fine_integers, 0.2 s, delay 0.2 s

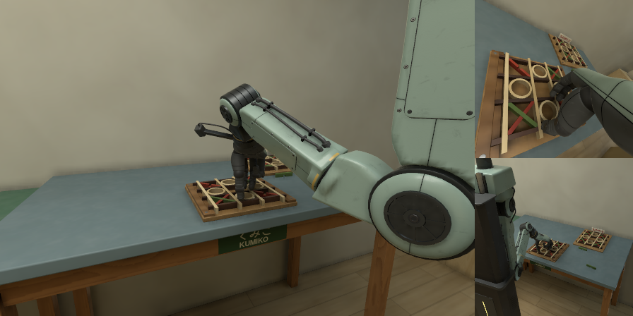R 483 -18 48, 2 -1 -100, 69 -73 2, 60, tips 19 16 148, 31 95 150, 8 96 150, -13 49 77. Base. Camera -47 322 278, 84 -50 -22, -51 -86 0
48348,-1771,4796,29093,11545,209,6027,1936,1612,14850,3093,9523,15029,836,9575,15037,-1347,4851,7688,0,0,0

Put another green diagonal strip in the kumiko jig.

49163,-2693,5129,29175,11577,75,5967,1979,1639,14852,3090,9591,15030,836,9576,14937,-1347,4847,7991,-3,0,-4
